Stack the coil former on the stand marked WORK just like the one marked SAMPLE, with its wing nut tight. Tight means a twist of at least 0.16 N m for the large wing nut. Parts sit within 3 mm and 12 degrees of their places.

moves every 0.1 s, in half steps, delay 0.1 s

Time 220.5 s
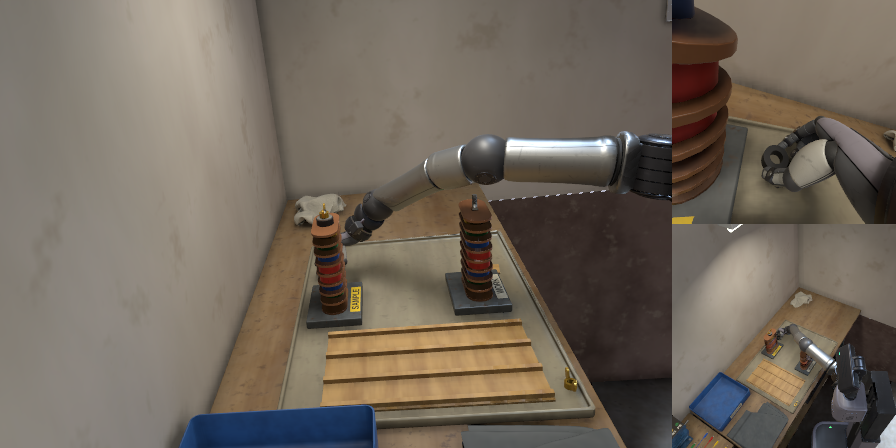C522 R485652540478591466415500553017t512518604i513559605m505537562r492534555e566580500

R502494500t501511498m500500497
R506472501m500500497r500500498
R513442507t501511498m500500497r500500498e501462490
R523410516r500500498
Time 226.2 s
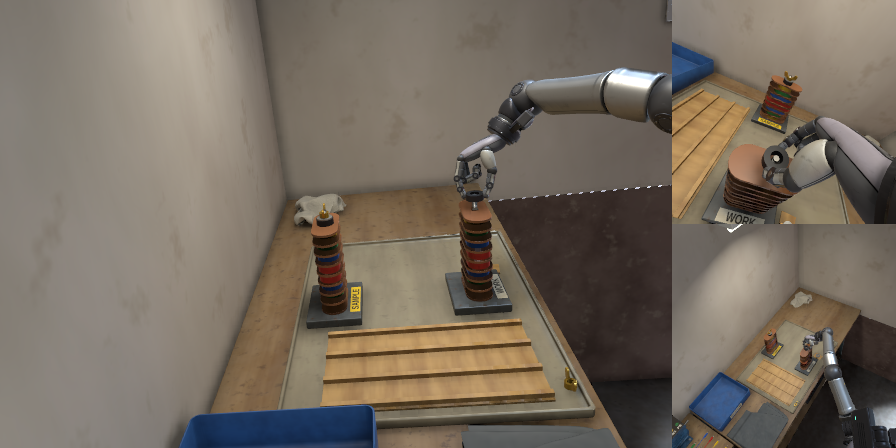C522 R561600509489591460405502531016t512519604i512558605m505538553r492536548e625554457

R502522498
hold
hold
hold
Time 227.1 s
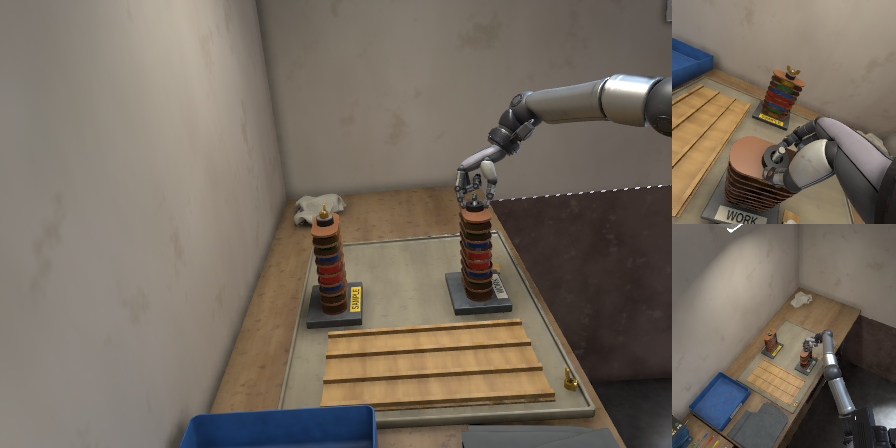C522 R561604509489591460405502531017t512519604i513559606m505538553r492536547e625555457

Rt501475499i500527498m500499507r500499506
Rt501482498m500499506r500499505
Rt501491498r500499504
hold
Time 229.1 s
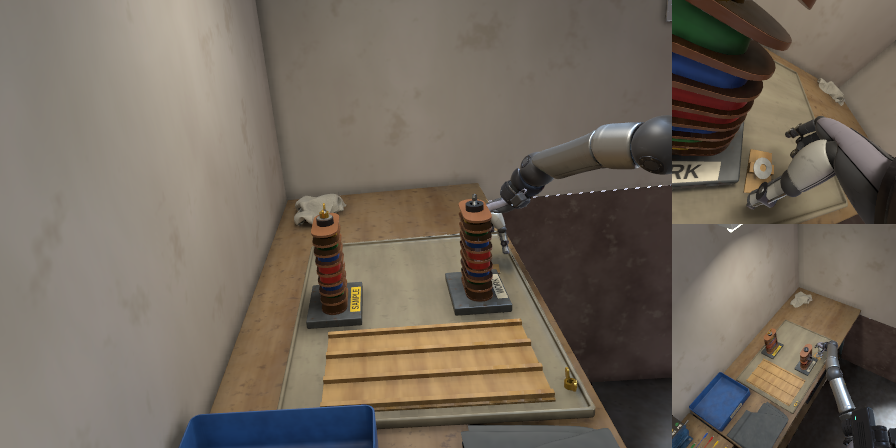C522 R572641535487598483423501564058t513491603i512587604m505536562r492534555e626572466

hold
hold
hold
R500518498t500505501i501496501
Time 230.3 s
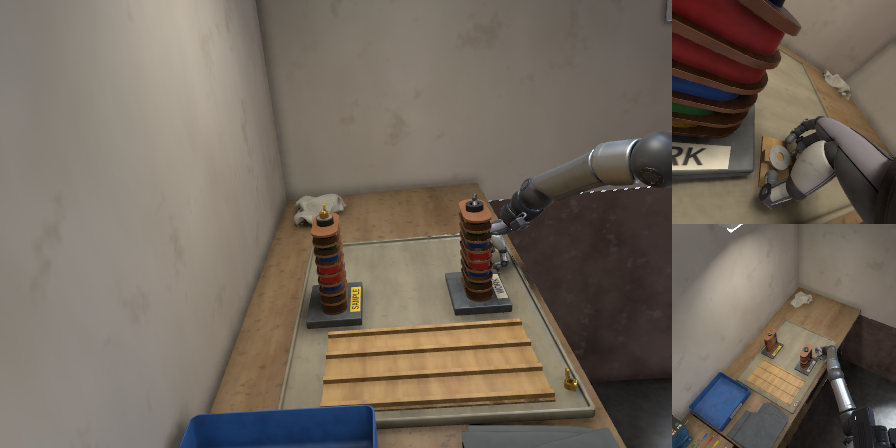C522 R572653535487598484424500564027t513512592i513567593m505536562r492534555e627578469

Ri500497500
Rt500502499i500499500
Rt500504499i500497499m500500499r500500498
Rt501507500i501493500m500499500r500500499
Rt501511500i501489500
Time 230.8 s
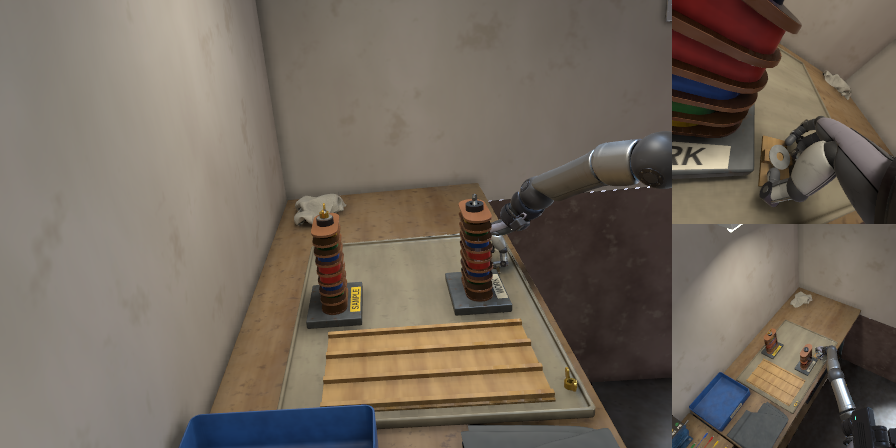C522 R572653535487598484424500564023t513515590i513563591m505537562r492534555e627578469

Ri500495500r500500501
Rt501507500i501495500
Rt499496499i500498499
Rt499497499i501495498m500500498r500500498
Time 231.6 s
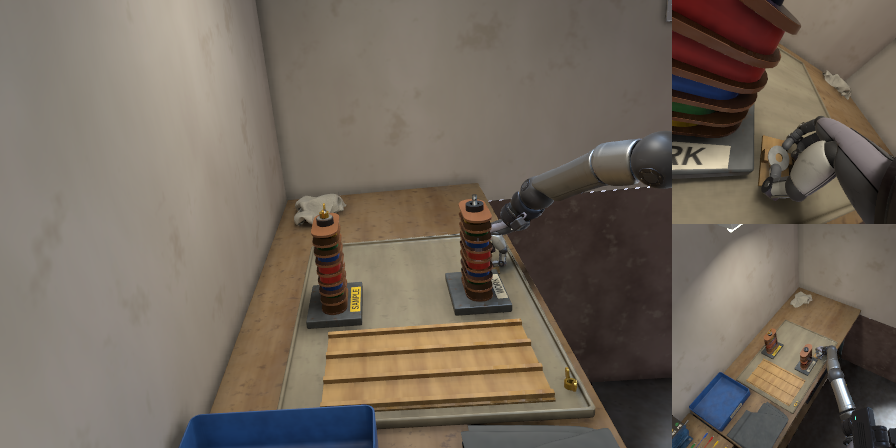C522 R572653535487598484424500565014t514519590i515555591m505536560r492534553e627578469

R500408496m500500497r500500498
R499382494i501494498r500500498
R499364494m500500498r500500498e485438465
R499358492500498500500
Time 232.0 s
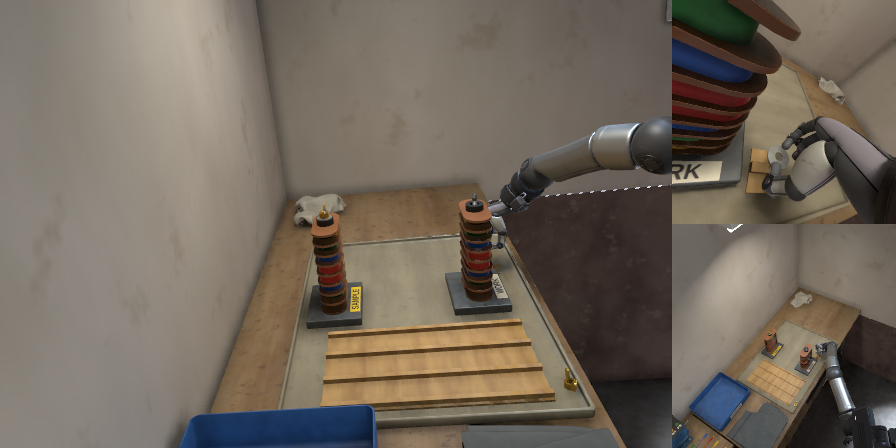C522 R572639535487598484423500564013t515520591i514556593m505536556r492534551e626571466

R499358488500492500500
R497358484500484500500m500501499r500501499
R494360478500474500500
R491364469500468500500
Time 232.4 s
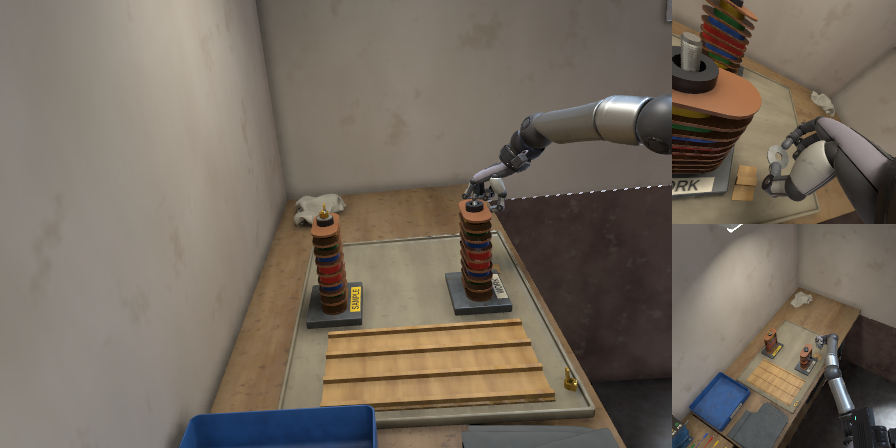C522 R571617533488598483420500561013t515520591i515556593m505537555r492534549e625562461

R483376449500462500500
R474394428500462500500t499502499m500500499r500501499
R463422405500462500500e486460455
R458450391500466500500
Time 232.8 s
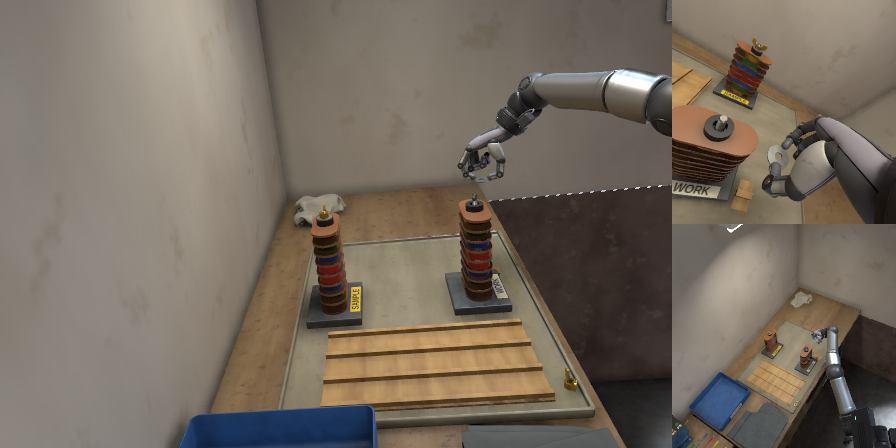C522 R568598526491598481410500544014t514520591i515556593m505537554r492535548e627555460

R459478395500476500500
R466494413500486500500
R479502444
hold
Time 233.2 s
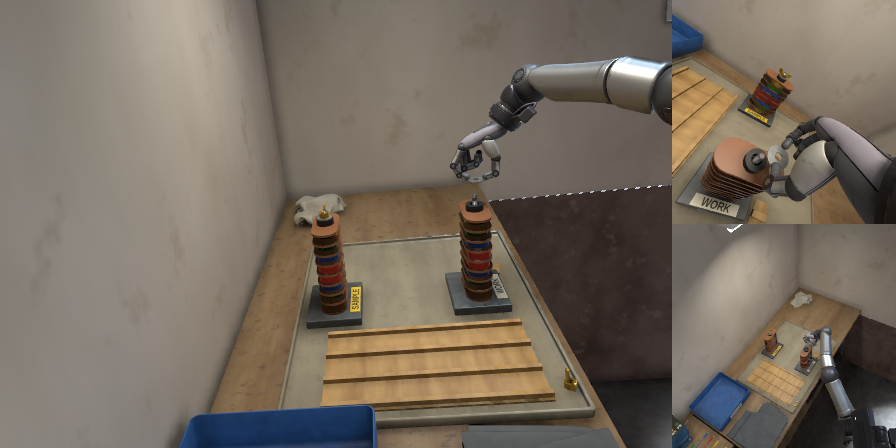C522 R562594511493598481405500532014t514520591i515555593m505537554r492536548e623549450

R497500488500498500500
hold
hold
hold
R502508500494500503500
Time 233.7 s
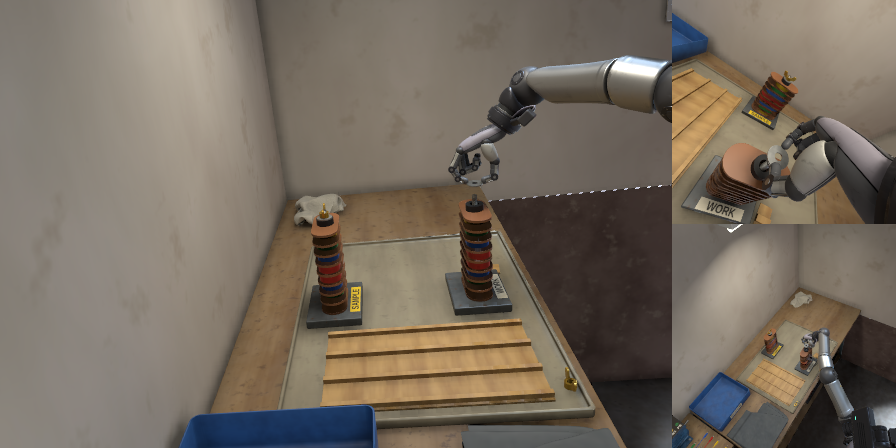C522 R561595508494598480405500531014t514520591i515555593m505537554r492536548e622548447

R500520502490500503500
R500526502
R500528502
R502522500
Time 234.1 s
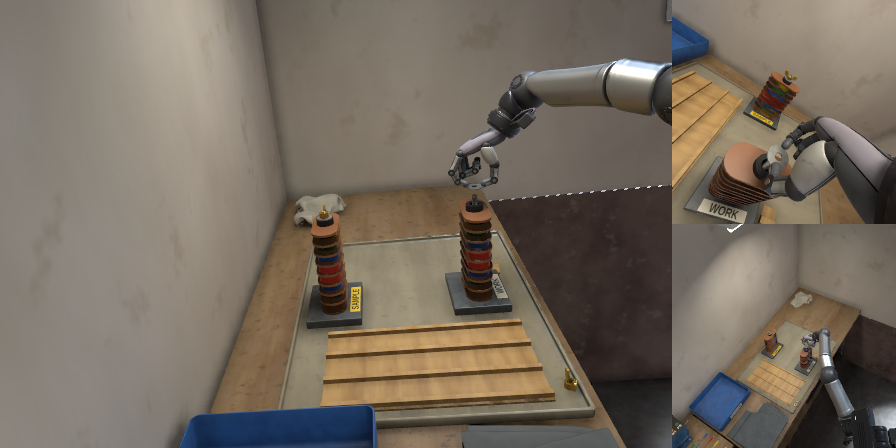C522 R561597509493597477405500531014t514520591i515555593m505537554r492536548e623549449

R502520498
R502516498
R502516498
R502518498
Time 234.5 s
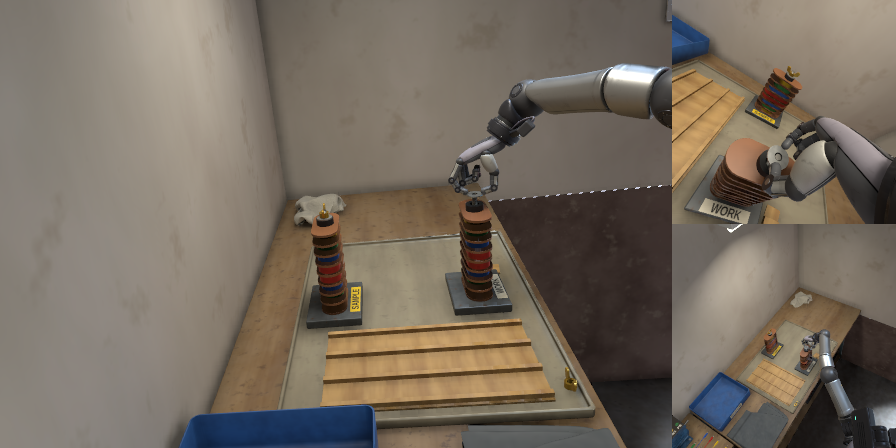C522 R561601509493597476405500531014t514520591i515555593m505537554r492536548e623550450

R502518498
R502514498
hold
hold
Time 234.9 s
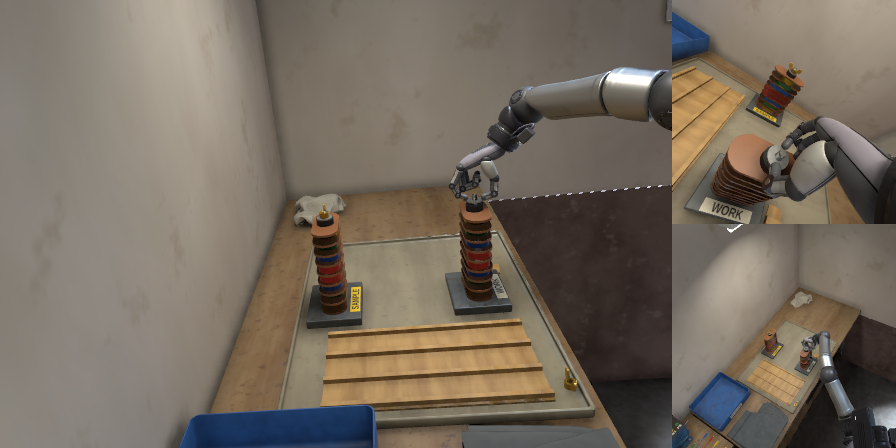C522 R561604509493597476405500531014t514520591i515555593m505537554r492536548e622551450

hold
hold
Rt500501500i500495499
Rt501499505i499503507m500500501
Rt500490511i498518513m500500504r500499502
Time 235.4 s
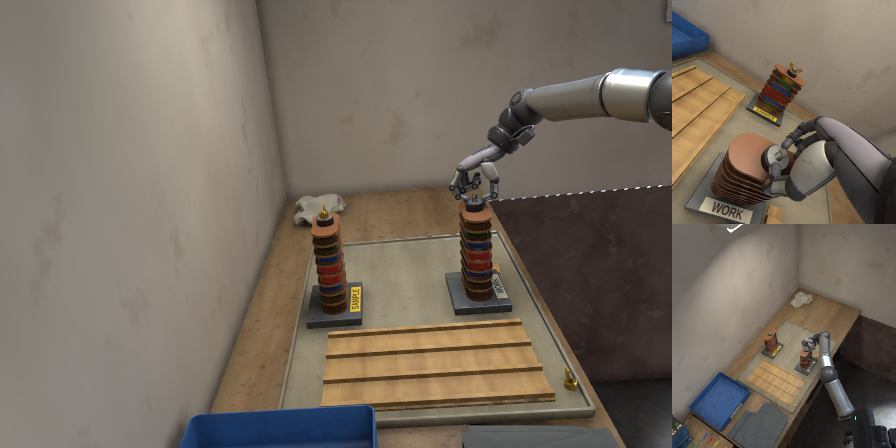C522 R561604509493597476405500531014t514520591i515555593m505537554r492536548e622551450

Rt500475512i497529511m500500505r500499504
Rt500473507i498530506m500500505r500498506
Rt499482501i501515499m500500505r500499505
Rt498492499i501507498
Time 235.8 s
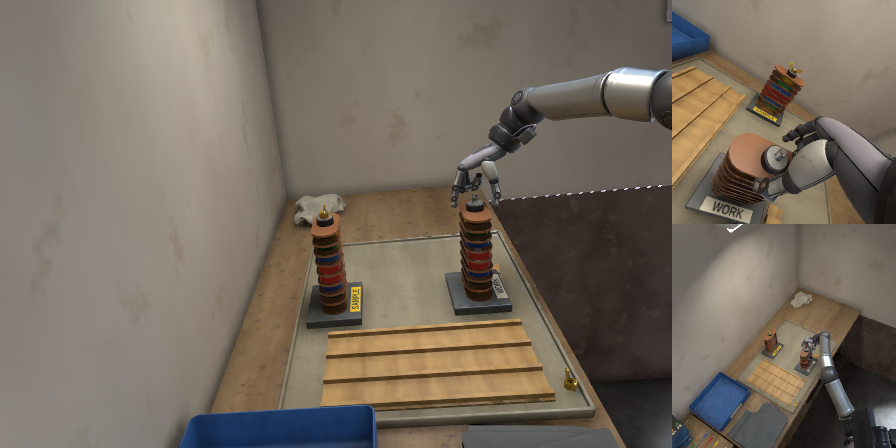C522 R561604509492597476405500531049t515498605i511582606m505537559r492534552e622551450

Rt498496499r500500502
hold
hold
R502472498t500502501i500498501
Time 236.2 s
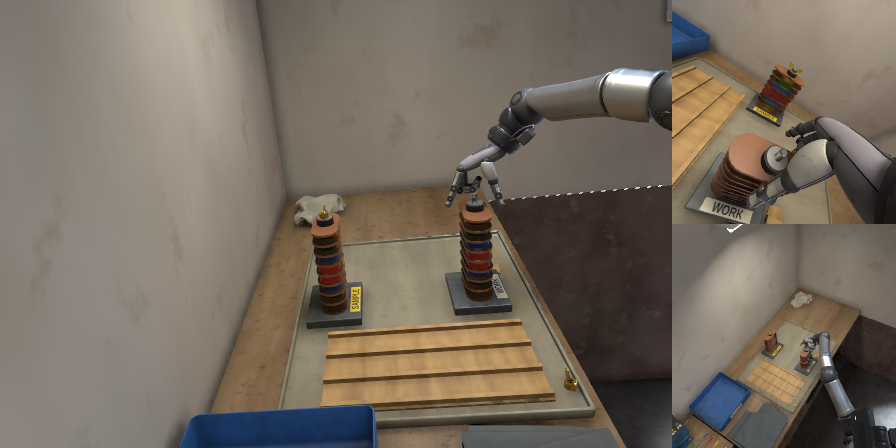C522 R561604509492597476405500531061t513490603i513589604m505537562r492534556e622551450

R507446491t500507502i500493502m500500499r500500499e503486490
R517424464502498500500t500501500i500499500m500499500r500501500
R526426433506494499500t500501500i500499500r500501500
R531454401508492499500i500501500m500500501r500500501
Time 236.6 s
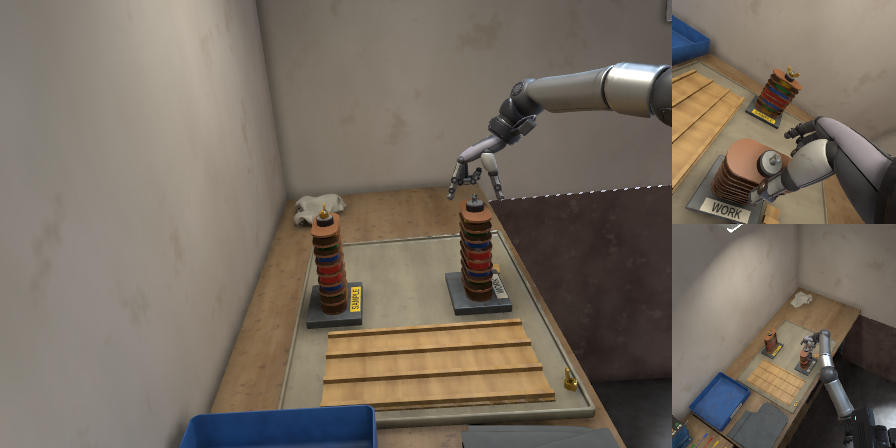C522 R562598508493597476405500531054t513494604i513584605m505537562r492534555e623548448

R536490380510490499500e508436381
R535524370510488497500e507450379
R535546370512488497500e508462383
R533558373512488497500r500500499e512472390
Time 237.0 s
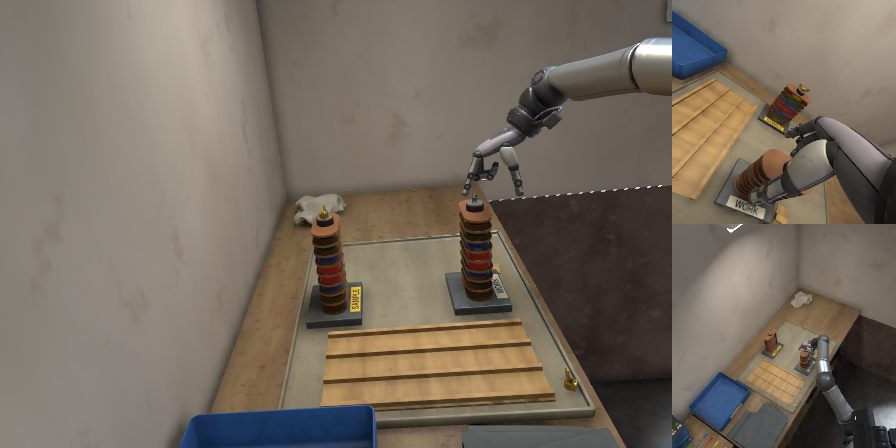C522 R566594491494598481403499526056t513493604i513586605m505537563r492534556e624537431

R533566375512488497500e515480398
R533572377512486495500e516488406
R532576381514486495500e514494412
R530580383514486497500e513498419
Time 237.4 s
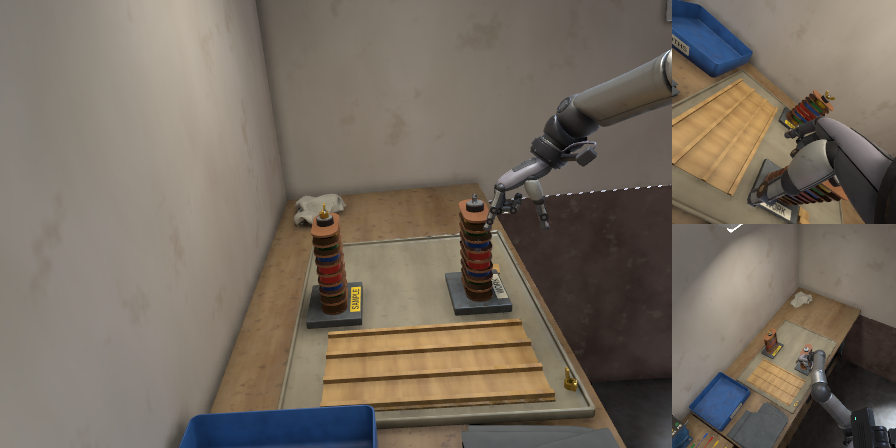C522 R571604472496599487402498520056t513493604i513585605m505537563r492534555e626533414

R530584387512488497500e511506423
R531588391512488497500e506514429
R529594395512490497500e498524432
R526600403510490497500e488536437
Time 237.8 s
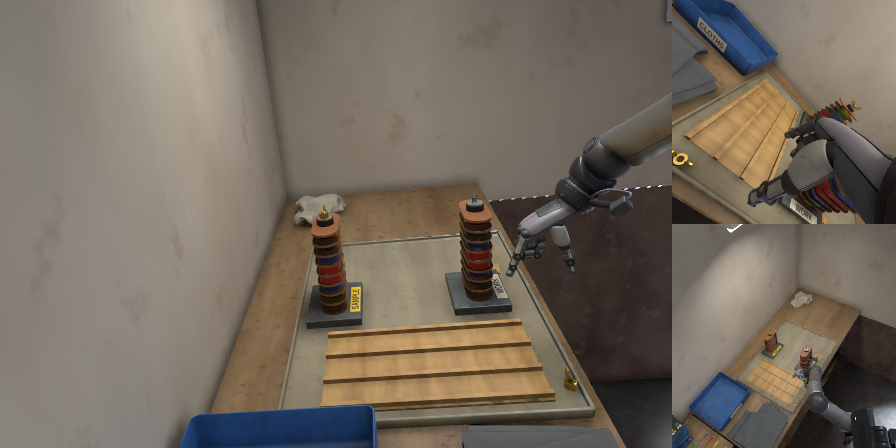C522 R576617454498600494401499512056t513493604i513585605m505537563r492534555e628534401

R524604414510490497500
R520596434
R514580455
R510552473502498500500
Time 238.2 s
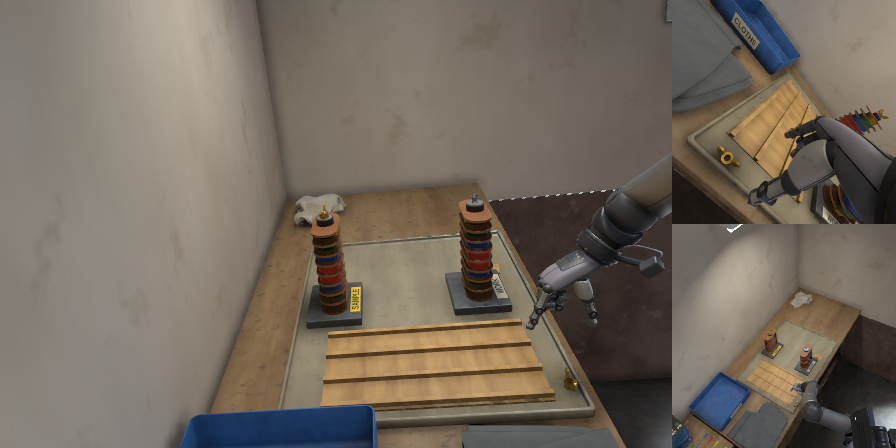C522 R579633440500600499400500507056t513493604i513585605m505537563r492534555e626540391

hold
hold
hold
hold
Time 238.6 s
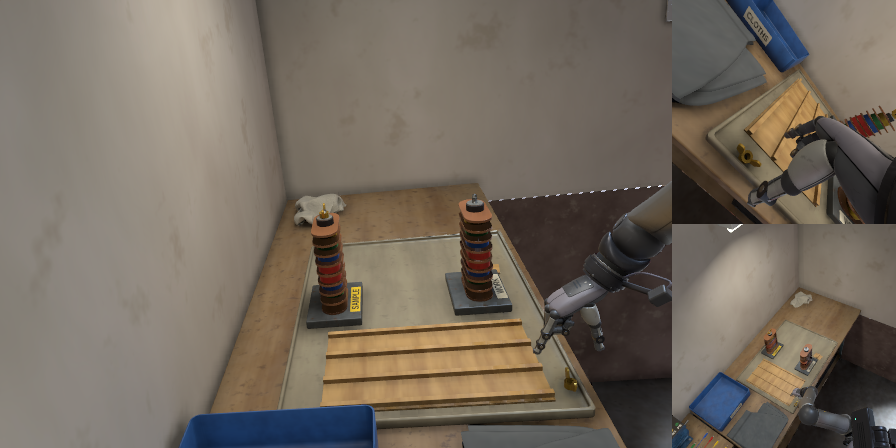C522 R580639437500600500400500506056t513493604i513585605m505537563r492534555e623544389

hold
R500520498t500510500i500492500
R500540500500498500500t500514500i500488500
R502556500t500513500i500489500
R502556500t500513500i500489500
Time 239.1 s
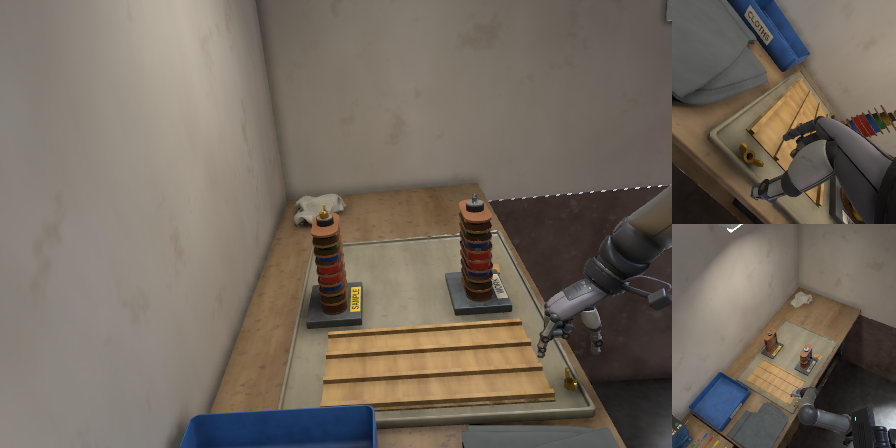C522 R580642437500600500400500506043t513501604i513577606m505537563r492534555e622546389

R502540498t500514500i500488500
Rt500513500i500489500
Rt500509500i500488500
Rt500508500
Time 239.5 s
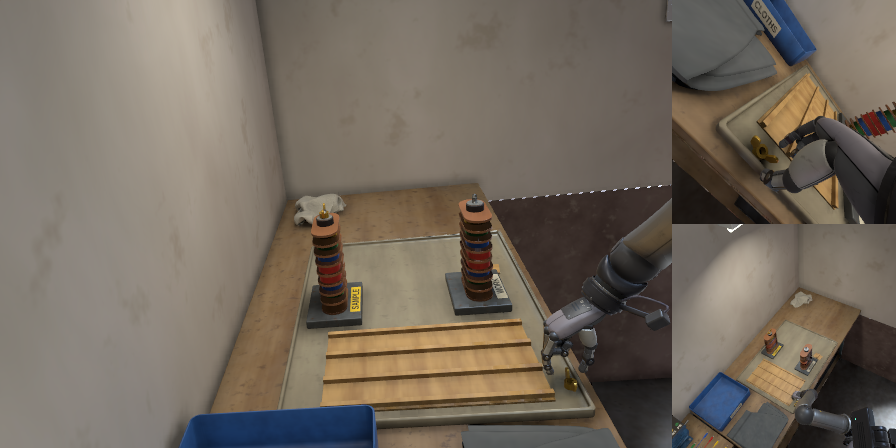C522 R580649437500600500400500505020t513517604i513563606m505537563r492534555e618552389

Rt500502500i500494500
Rt500503500i500496500
Rt500500499i500497499
Rt500506499i501493498m500500498r500500499
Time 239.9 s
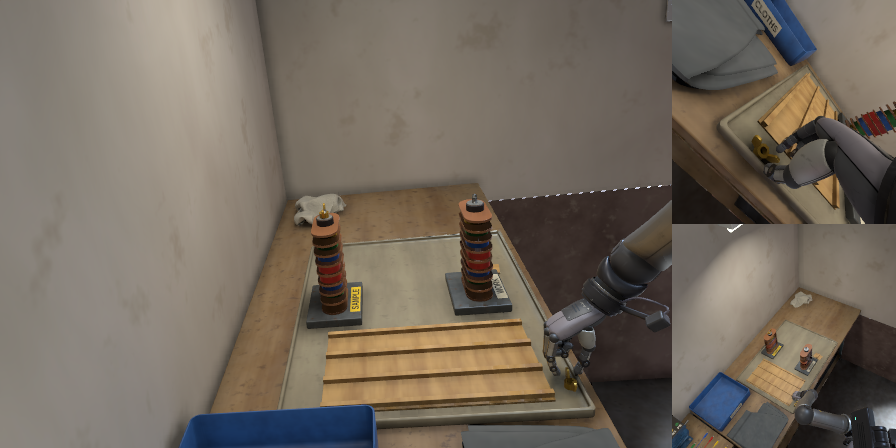C522 R580650437500600500400500505010t513523605i513555606m505537563r492534555e618553389

Rt500504500i501494500m499500500r500500501
Ri500497501r500500501
Rt500502501i500498501m500500501
Rt499503500i500495500
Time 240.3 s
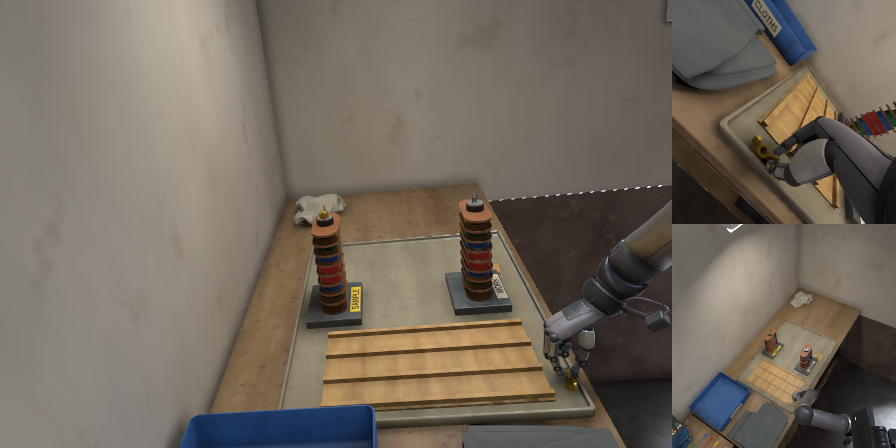C522 R580650437500600500400500505003t513527604i513549605m505537562r492534556e618553389

Rt500505500i501494500
Rt500505500i501495499
Rt500505500
Rt500503499i500496499r500500499
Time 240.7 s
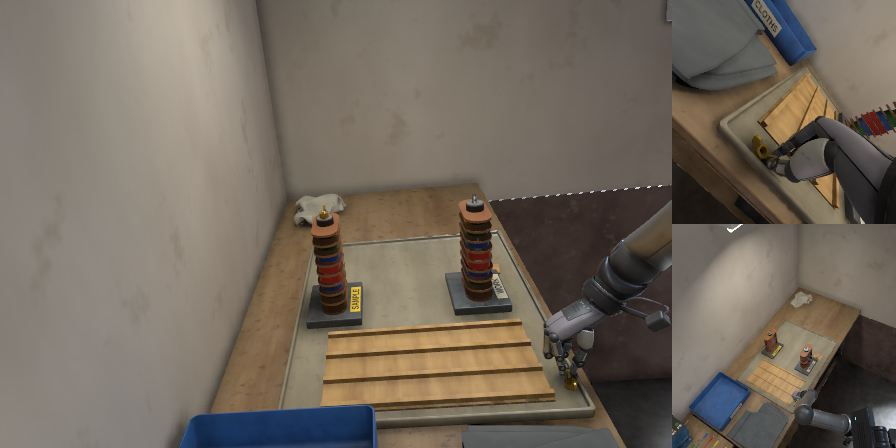C522 R580650437500600500400500505000t513530605i514544606m505537563r492534556e618552389

Rt501508497i501493498m500500498r500500498
Rt501512495i502489496m500500497r500500497
hold
Rm500500497r500500498
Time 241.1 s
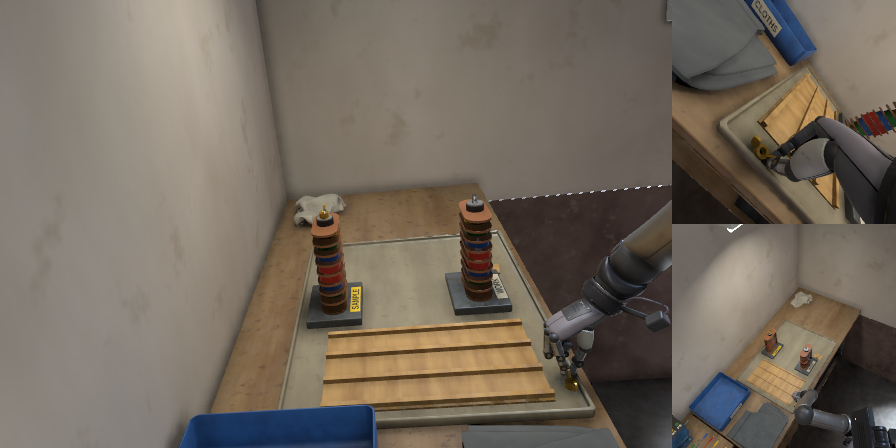C522 R580650437500600500400500505000t513531604i514543605m505537561r492534554e618552389

Ri502488495r500500498
R502496500m500500497r500500498
R496484500
R492470503m500500497r500500498
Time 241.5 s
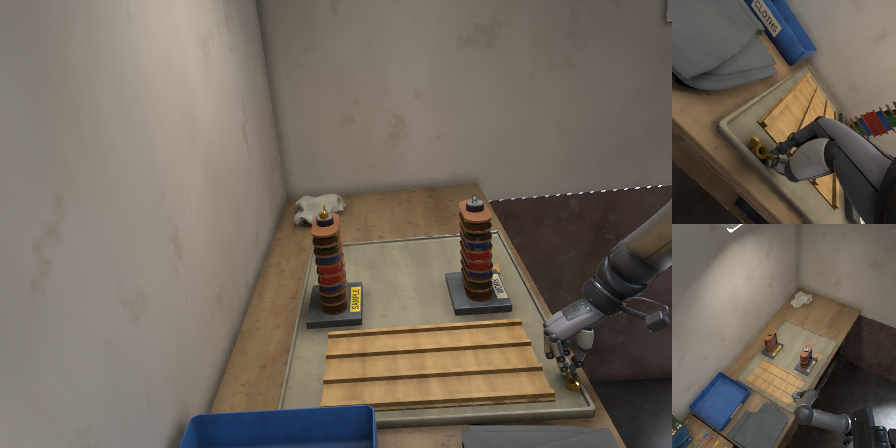C522 R580649437500600500400500505000t514532604i519543606m505537558r492534551e618552389

R480464506
R469468509
R457478510t504510497i497489495m500500498r500501498
R451488512
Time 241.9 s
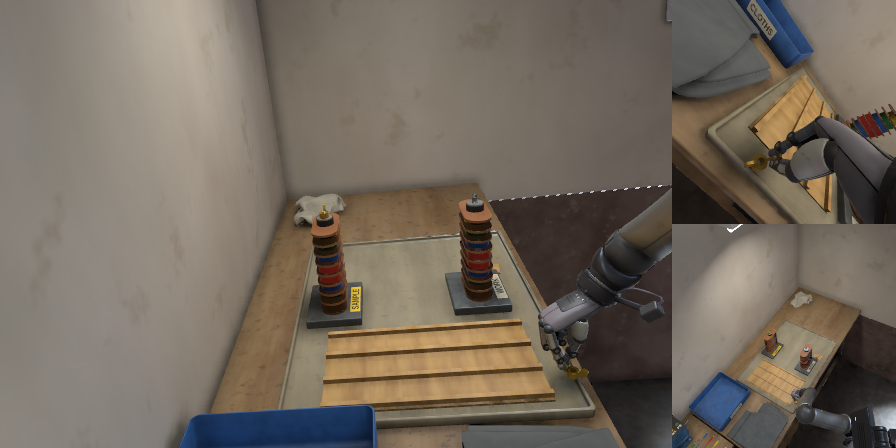C522 R577645438500600500400500505000t511533603i519541605m505537555r492534550e619549390

R449498513t507509497i497489495m500501498
R453506512t503508497i496491496r500501499
R461518508
R472528506i501488495
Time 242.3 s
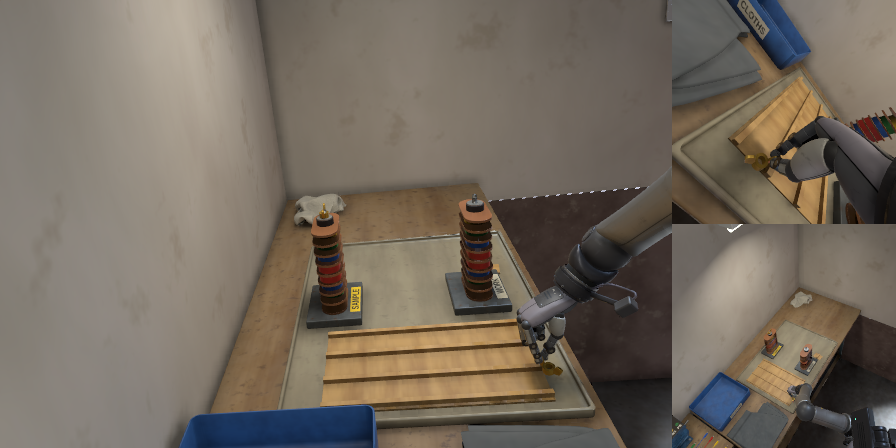C522 R569645440500600500400500505000t510533604i515542605m505538553r492535548e617550394

R484524501
hold
hold
hold
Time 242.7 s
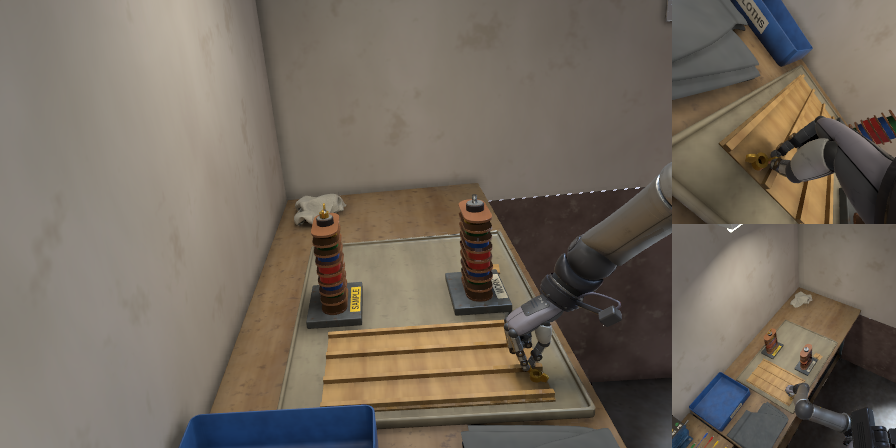C522 R566648441500600500400500505000t509533603i516542605m505538553r492536547e615553395

hold
Rt502505499i500494498
Rt501500500i500499500
Rt500499500i500501500
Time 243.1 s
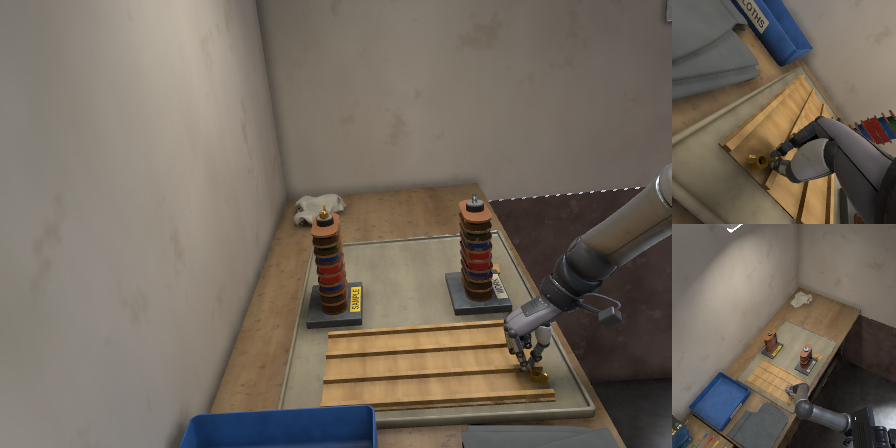C522 R566648441500600500400500505000t509532604i516542605m505538553r492536547e615553395

Rt501498500i500503500
Rt501497500i500505501
Rt502492500i499515501m500499502r500499502
R502498500t503486500i498521499m500499506r500499504
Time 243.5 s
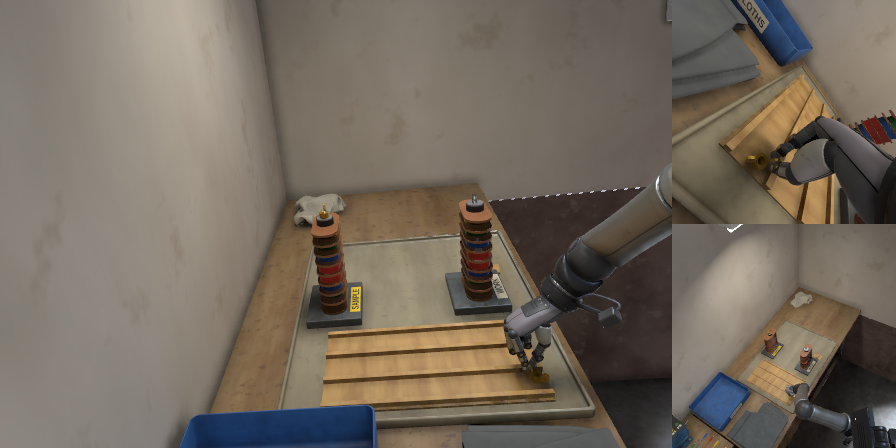C522 R566649441500600500400500505000t508529604i516542605m505538553r492536547e615554395

Rt503490500i498515498m500498506r500499505
Rt502497500i498506499m500499506r500499505
Rm500500504r500499504
R502492498500496500500m500501503
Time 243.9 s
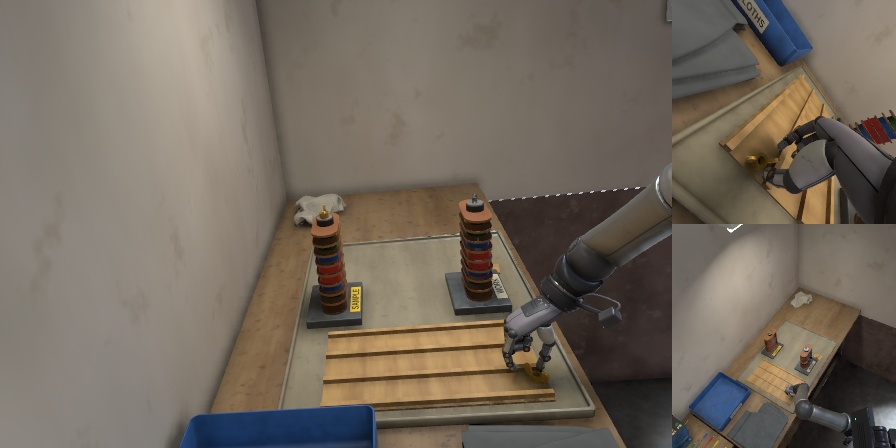C522 R566649441500600500400500505017t512518604i513560605m505536559r492534553e615554395

R504484498500490500500
R504476498500482500500r500500501
R506476497500470500500
R506480495500462500500
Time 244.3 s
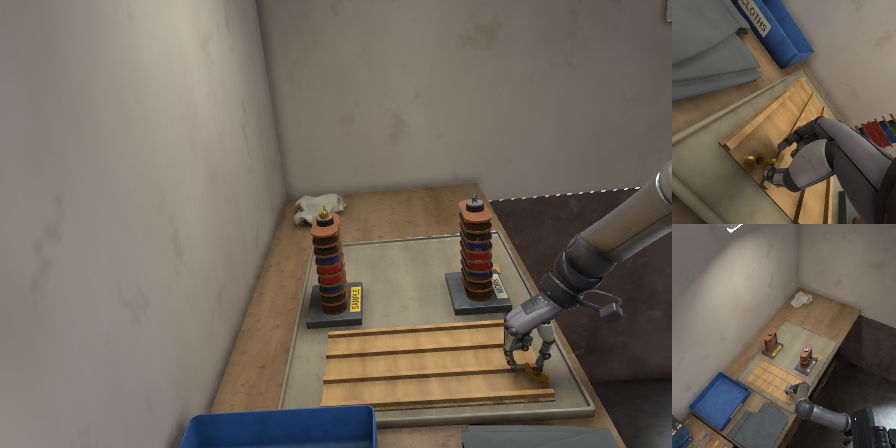C522 R566647441500600500400500501016t512520604i513559605m505537562r492534555e615552396

R505484493500456500500
R507486493500454500500
R507488493500454500500
R509488493500454500500
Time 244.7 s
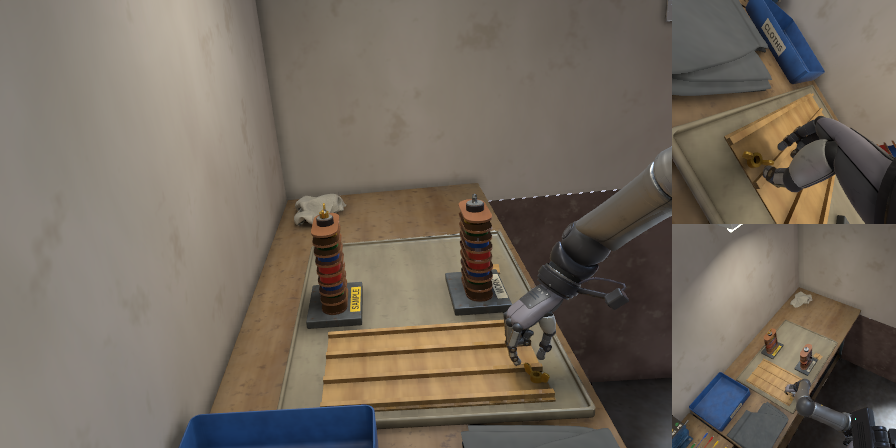C522 R566644440500600500402500479016t512520604i513559605m505537562r492534555e615551399

R509488493500454500500
R509490491500458500500
R509492491500464500500
R509494491500474500500
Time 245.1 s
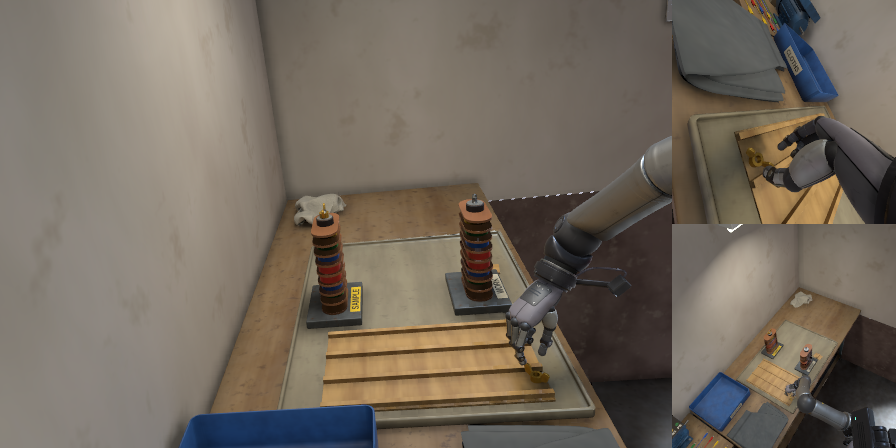C522 R567643439500600500410500456016t512520604i513559605m505537562r492534555e614551403

hold
hold
hold
hold
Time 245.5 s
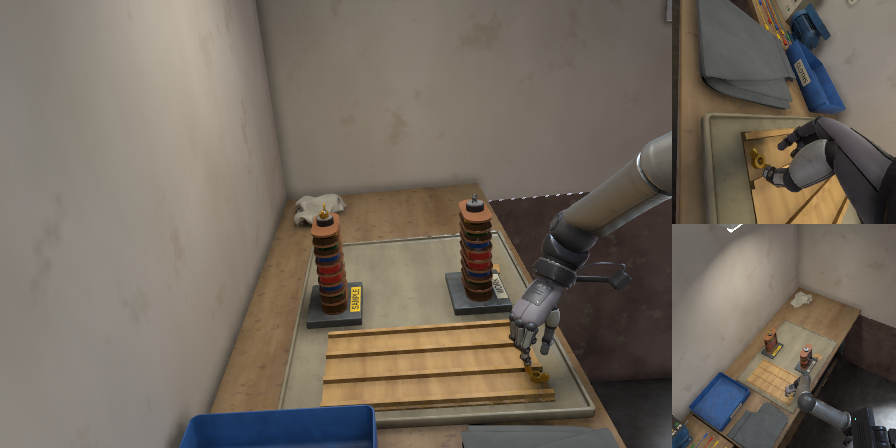C522 R568642438500600500416500446016t512520604i513559605m505537562r492534555e614551404

R500518498500498500500t501502500i500498500
R500536496t501506499i501494499m500500499r500500499e485526507
R500550496500496500500t501501500i500499500m500500501r500501500e481534510
R502550496t500504499i500496499m500500499r500500499e481534510
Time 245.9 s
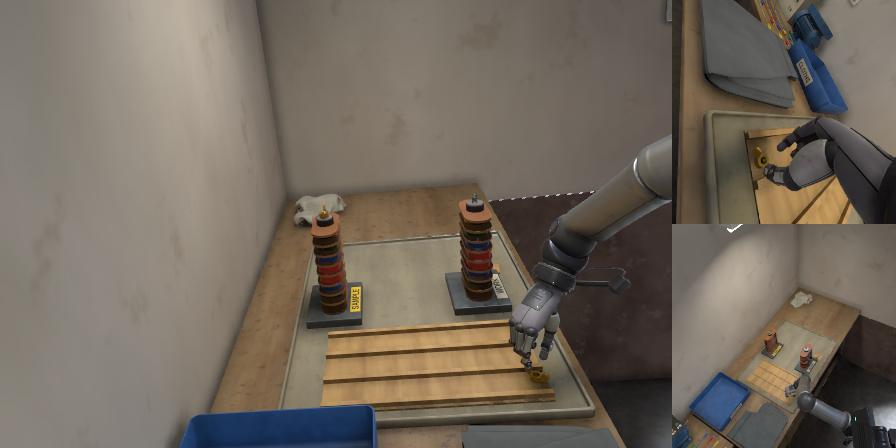C522 R568645438500600500416500445011t513523604i513556605m505537561r492534555e613552405

R502536498t500499500i499500500m500500501r500500501e487524507
Rt500504499i500496499m500500499r500500499
Rt500497501i500503501m500500501r500500501
hold
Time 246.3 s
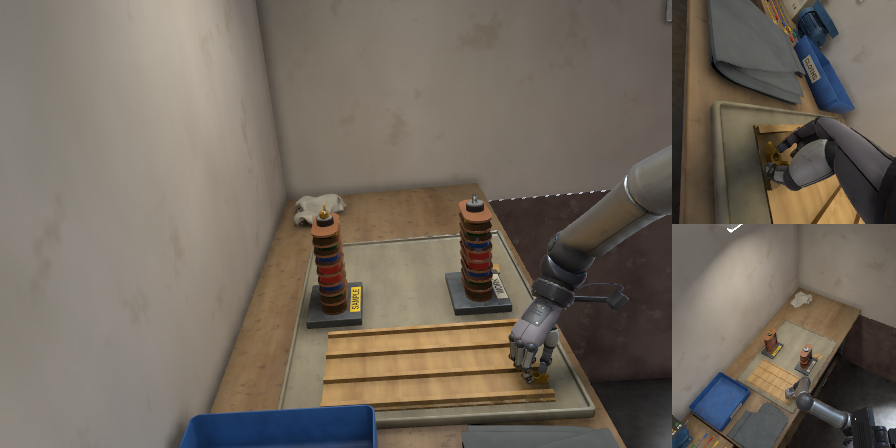C522 R568651438500600500417500444009t513524603i513554604m505536561r492534555e610556406

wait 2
Ri499502500
Rt500505500i500496500
hold
Rt500505500
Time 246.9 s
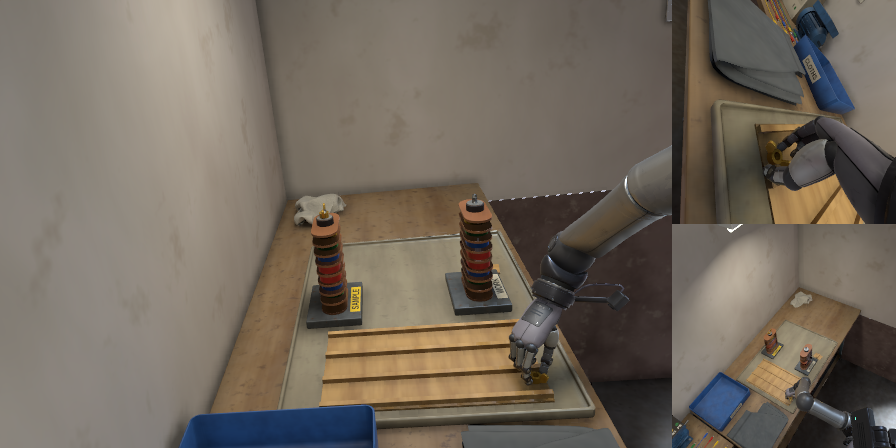C522 R568651438500600500417500444012t513522604i513557605m505536562r492534556e610556406

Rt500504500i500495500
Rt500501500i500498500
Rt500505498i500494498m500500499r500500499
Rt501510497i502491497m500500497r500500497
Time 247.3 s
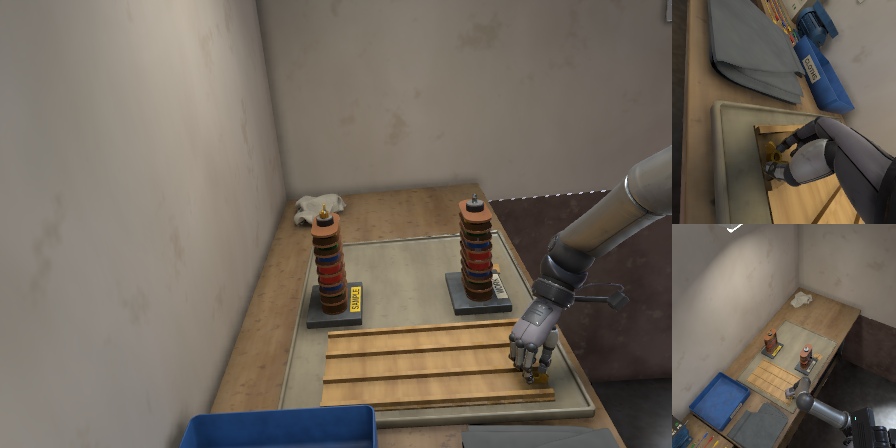C522 R568651438500600500417500444008t513525605i513554606m505536562r492534556e610556406

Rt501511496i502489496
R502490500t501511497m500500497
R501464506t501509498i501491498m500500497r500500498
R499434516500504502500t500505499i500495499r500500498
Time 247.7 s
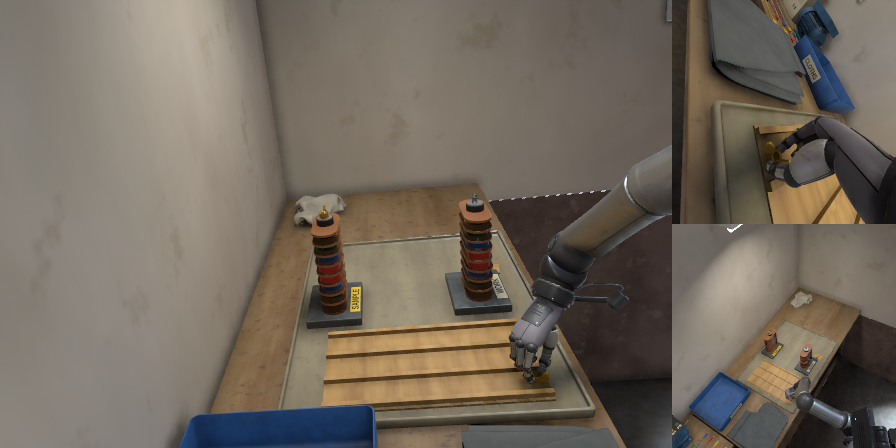C522 R568651438500600500417500444006t513526604i513553605m505537559r492534553e610556406

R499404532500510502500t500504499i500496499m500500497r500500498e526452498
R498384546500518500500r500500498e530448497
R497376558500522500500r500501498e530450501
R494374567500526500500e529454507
